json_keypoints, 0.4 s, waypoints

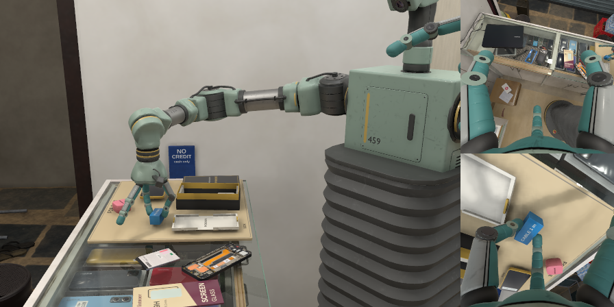R 524 -435 45, 0 -1 -100, 75 -66 0, 89, tips 0 -35 148, 98 56 127, -9 5 148. L 475 297 471, 68 -34 -65, -4 -90 43, 142, tips 0 82 147, 71 -41 147, -71 -41 147. Base. Camera 1065 596 552, -59 -75 -29, -78 62 0
{"right": {"points": [524.1, -434.2, 165.2, 483.0, -398.9, 45.0, 565.2, -470.9, 45.4], "thumb": [0.0, -35.0, 148.4], "index": [97.5, 56.2, 126.7], "middle": [-8.8, 5.4, 147.6]}, "left": {"points": [393.5, 337.8, 548.6, 472.1, 223.8, 506.0, 478.7, 369.9, 436.0], "thumb": [0.0, 82.0, 146.6], "index": [71.1, -41.1, 146.5], "middle": [-71.1, -41.0, 146.5]}, "base": [0.0, 0.0, 0.000]}

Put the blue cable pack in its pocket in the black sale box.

{"right": {"points": [506.4, -435.5, 209.3, 485.4, -386.2, 89.5, 521.2, -486.2, 89.2], "thumb": [0.0, -32.7, 147.8], "index": [97.4, 56.8, 126.7], "middle": [-7.3, 2.0, 146.4]}, "left": {"points": [393.2, 337.9, 548.7, 471.8, 224.0, 506.1, 478.3, 370.0, 436.1]}, "base": [0.1, 0.0, 0.000]}
